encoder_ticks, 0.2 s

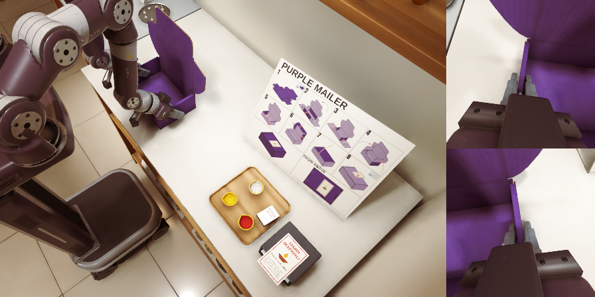R joints -19 65 18 114 21 -53 -1, 441 -124 32, 60 -9 -79, 0 -99 11, 19. L joints -21 49 43 97 24 -47 -4, 448 110 44, 62 8 -78, 0 -99 -11, 17. Torso joints 805. Base. Camera 167 -734 917, 30 39 -87, 78 -62 -1
1832,2793,2248,3342,2282,1447,2037,19,1808,2607,2536,3154,2322,1514,2007,17,805,0,0,2048

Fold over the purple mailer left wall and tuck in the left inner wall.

1831,2802,2251,3335,2286,1433,2035,19,1800,2638,2534,3130,2345,1510,1995,14,803,0,0,2048
